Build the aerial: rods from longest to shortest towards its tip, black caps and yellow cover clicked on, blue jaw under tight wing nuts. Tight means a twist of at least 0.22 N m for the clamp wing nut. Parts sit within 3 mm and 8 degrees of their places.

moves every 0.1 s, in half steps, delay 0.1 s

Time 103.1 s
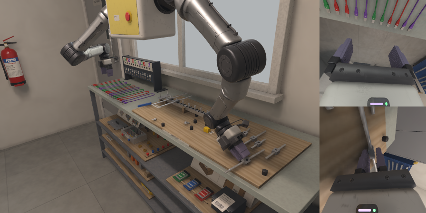C523 R572627415547562437534422448019e555533396 L399592627500600500561500421094e377541548

R496488505530500523500
R502490497541500529500
R504494495547500534500
R504494495547500537500
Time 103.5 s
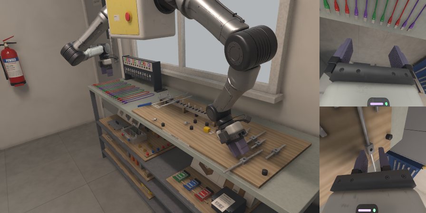C523 R571625416534582454546443432030e563517391 L399592627500600500561500421094e377541548

R502492497547500537500
R502492497545502533500
R502492497541502529500
R501492498532500525500
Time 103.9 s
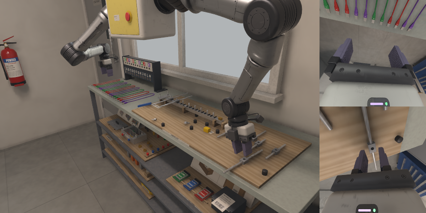C523 R572624415511598485555482419030e572502391 L399592627500600500561500421094e377541548

R501492498524498518500
R501496498513500510500
R500500500505500504500
hold
